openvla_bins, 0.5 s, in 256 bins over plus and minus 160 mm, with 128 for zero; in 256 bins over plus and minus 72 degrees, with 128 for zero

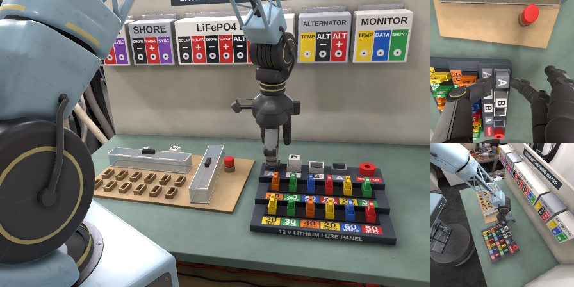R 151 31 972, 8 88 47, 23 -47 85, 21, tips 0 -23 174, 30 95 176, 0 21 176, -30 95 176. Camera 527, -6 -91 -41

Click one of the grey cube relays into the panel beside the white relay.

128 128 128 128 128 128 42 128 110 133 128 128 128 128 152 138 128 128 128
